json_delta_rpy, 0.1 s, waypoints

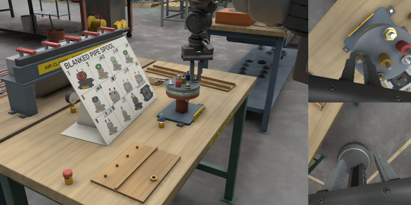R 426 -329 318, 0 0 -100, -27 -96 0, 57. L 570 53 148, 0 0 -100, 51 86 0, 17. Base. Camera -201 807 541, 73 -53 -42, -59 -81 0

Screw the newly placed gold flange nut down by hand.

{"right": {"position": {"x": 0.2, "y": 0.2, "z": 0.0}, "rotation": {"roll": -0.3, "pitch": 0.1, "yaw": 0.0}}, "left": {"position": {"x": 0.0, "y": -0.2, "z": 0.4}, "rotation": {"roll": 0.0, "pitch": 0.0, "yaw": -18.0}, "grip": 0.12}}
